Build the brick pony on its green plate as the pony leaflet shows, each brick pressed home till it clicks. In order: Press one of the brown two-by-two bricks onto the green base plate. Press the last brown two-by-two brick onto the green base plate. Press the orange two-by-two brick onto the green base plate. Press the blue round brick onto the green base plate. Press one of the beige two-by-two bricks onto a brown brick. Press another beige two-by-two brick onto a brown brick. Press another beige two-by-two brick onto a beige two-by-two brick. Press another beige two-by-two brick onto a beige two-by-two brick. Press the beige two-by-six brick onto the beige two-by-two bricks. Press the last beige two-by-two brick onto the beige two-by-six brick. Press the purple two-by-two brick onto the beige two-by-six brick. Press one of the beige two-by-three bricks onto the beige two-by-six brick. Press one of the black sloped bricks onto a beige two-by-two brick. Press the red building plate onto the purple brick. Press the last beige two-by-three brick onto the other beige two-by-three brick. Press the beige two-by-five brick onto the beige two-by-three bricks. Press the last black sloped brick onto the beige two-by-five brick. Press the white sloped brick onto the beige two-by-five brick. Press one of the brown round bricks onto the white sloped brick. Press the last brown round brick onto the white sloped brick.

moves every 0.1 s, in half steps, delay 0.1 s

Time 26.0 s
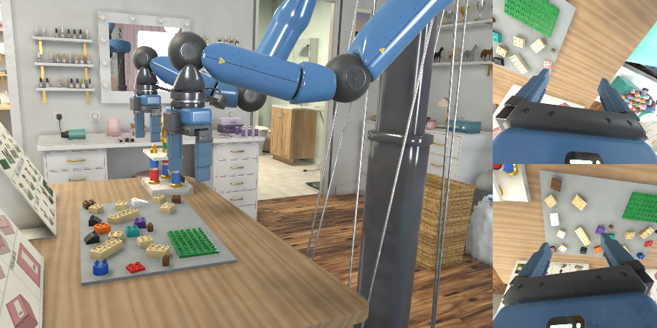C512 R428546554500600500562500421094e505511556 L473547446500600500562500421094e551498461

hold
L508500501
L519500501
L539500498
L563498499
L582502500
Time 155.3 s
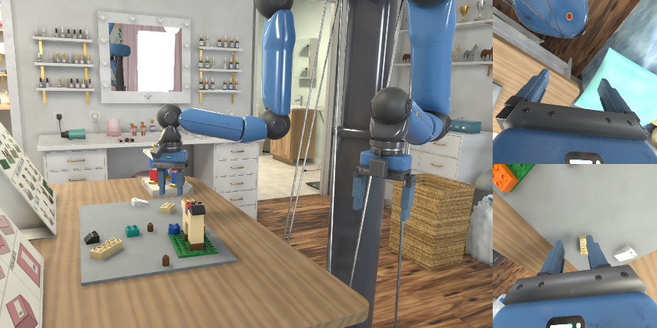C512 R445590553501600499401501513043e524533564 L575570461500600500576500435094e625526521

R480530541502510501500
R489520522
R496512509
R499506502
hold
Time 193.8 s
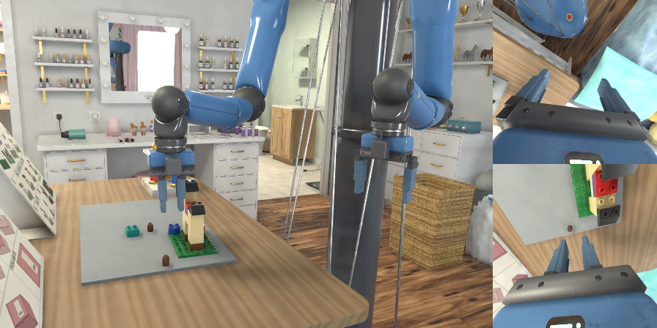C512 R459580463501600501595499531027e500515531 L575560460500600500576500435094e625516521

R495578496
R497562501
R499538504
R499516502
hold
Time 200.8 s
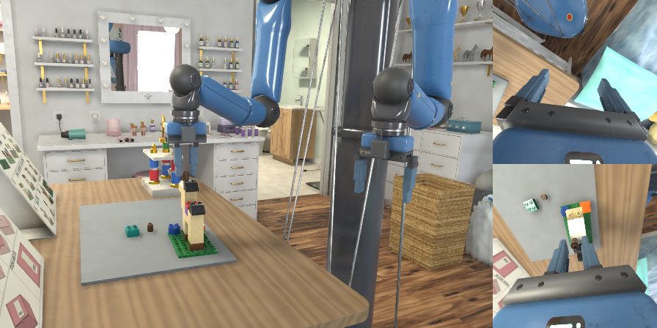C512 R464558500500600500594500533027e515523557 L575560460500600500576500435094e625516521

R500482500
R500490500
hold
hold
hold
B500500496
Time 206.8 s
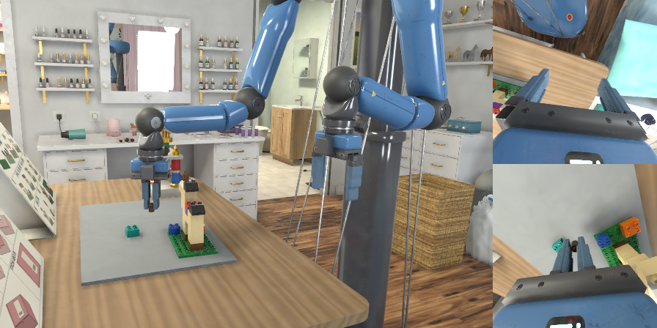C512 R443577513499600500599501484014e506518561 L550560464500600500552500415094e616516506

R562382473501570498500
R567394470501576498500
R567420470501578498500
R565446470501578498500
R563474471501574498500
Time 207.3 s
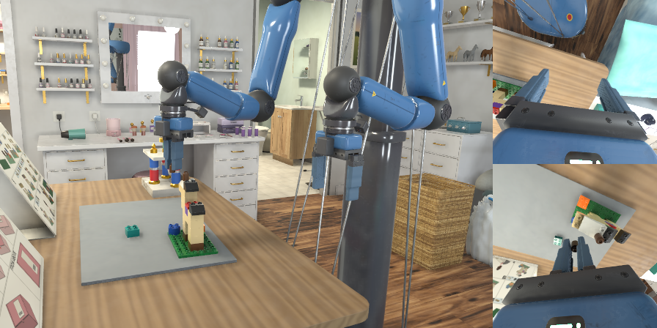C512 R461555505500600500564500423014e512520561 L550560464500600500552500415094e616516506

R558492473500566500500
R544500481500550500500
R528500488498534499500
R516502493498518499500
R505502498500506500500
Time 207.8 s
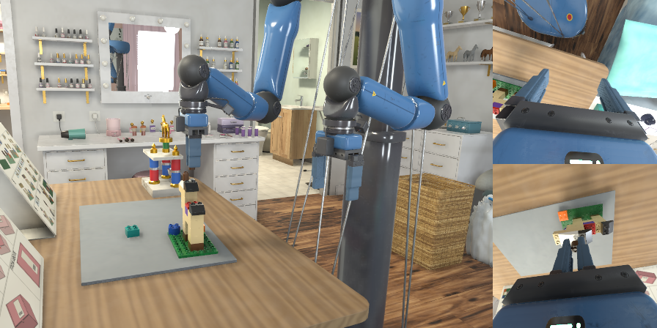C512 R470554501500600500534500406014e516521561 L550560464500600500552500415094e616516506

R502500501501502498500
hold
R500500500500500500500
hold
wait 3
R499506502
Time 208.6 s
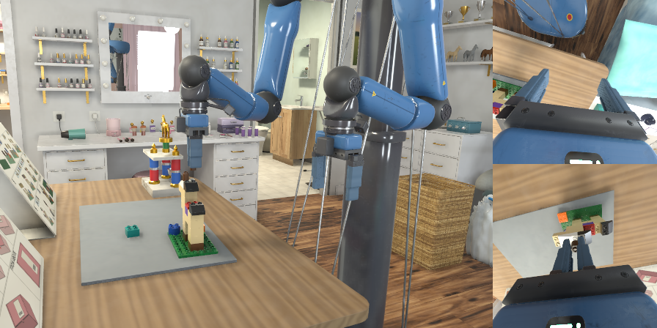C512 R470555501500600500533500406014e516521561 L550560464500600500552500415094e616516506

R497512501
R497514501
R500514500
R500514500
R498514499
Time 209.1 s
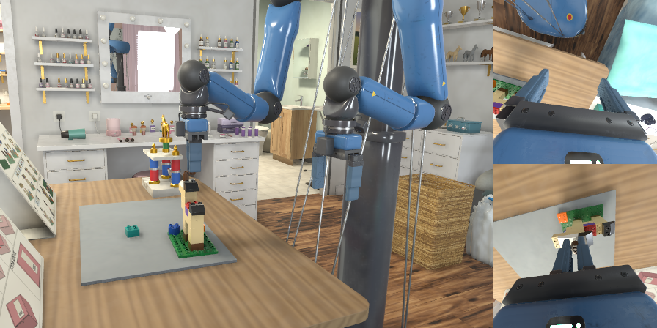C512 R470559501500600500533500406014e517521562 L550560464500600500552500415094e616516506

R498510499
R498506499
R500504500
R500504500
R500508500
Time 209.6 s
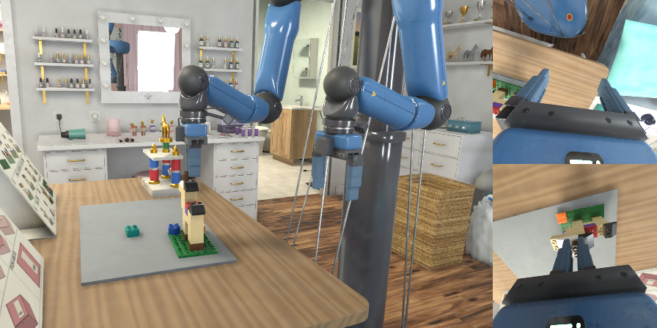C512 R469561501500600500533500406014e517521562 L550560464500600500552500415094e616516506

R500510500
R500512500
R500512500
hold
hold
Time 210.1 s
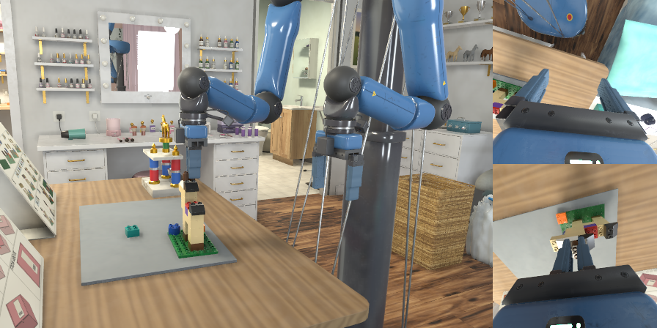C512 R469561501500600500533500406014e517521562 L550560464500600500552500415094e616516506

hold
R500506500
R500502500500500500513
R500500500
hold
hold
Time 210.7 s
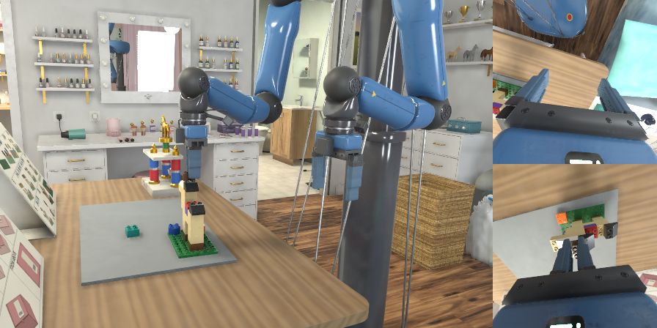C512 R469561501500600500533500406014e517521562 L550560464500600500552500415094e616516506

hold
hold
hold
hold
hold
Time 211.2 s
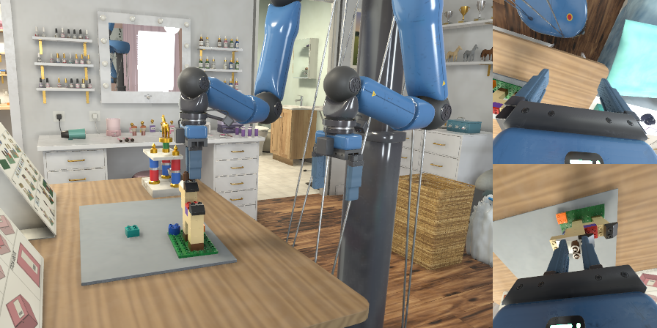C512 R469561501500600500533500406027e517521562 L550560464500600500552500415094e616516506

hold
hold
R500498500 L500498500
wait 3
R500492500
R500482500
R500476500
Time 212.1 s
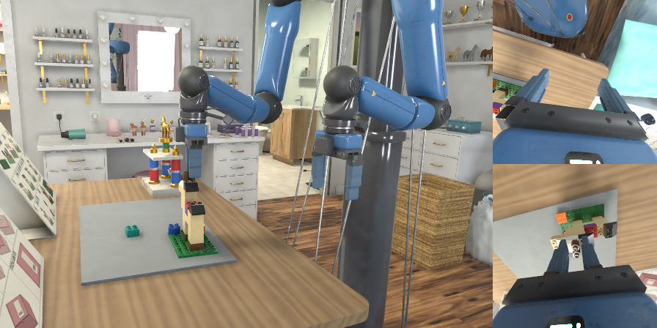C512 R469559501500600500533500406027e517521562 L550560464500600500552500415094e616516506

R500474500500498500529
R490482503500492500500
R477490508500482500500
R452496518500462500500
R430498524500444500500
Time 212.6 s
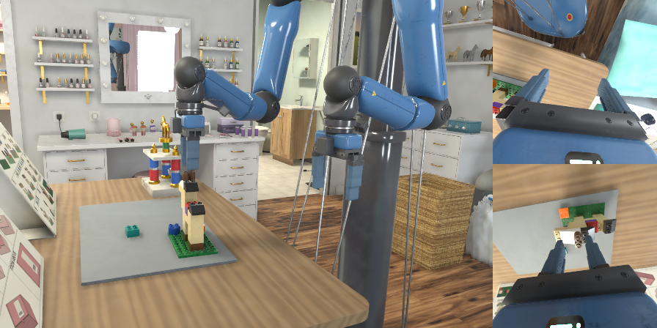C512 R464555503500600500548500412054e514520561 L550560464500600500552500415094e616516506

R411496530500432500500
R401496532500424500500
R401494532500422500500
R411494530500426500500
R430496524501442503500
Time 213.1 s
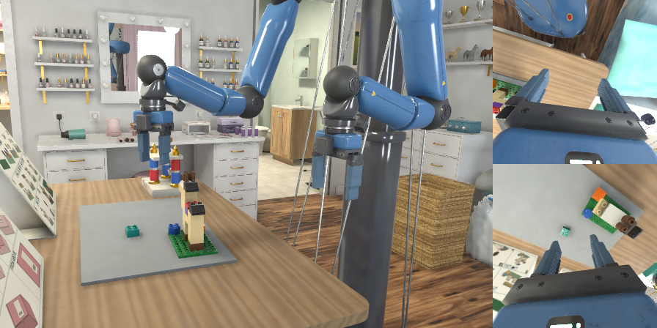C512 R438554512501600499593499463056e500516557 L550560464500600500552500415094e616516506

R452496518501460503500
R475496509500478500500
hold
hold
hold
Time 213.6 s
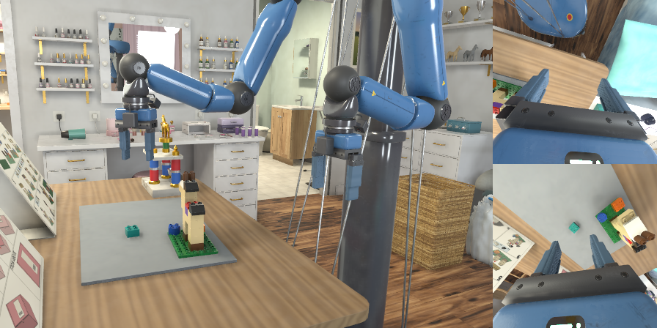C512 R431554514501600500598499482056e496514557 L550560464500600500552500415094e616516506

hold
hold
hold
hold
hold
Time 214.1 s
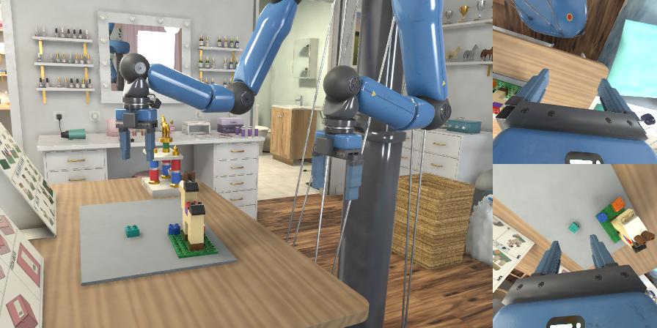C512 R431554514500600500598499482056e496514557 L550560464500600500552500415094e616516506

hold
hold
hold
hold
hold
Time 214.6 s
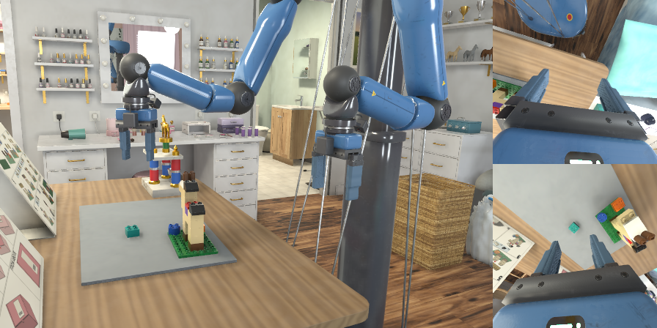C512 R431554514500600500598499482056e496514557 L550560464500600500552500415094e616516506

done
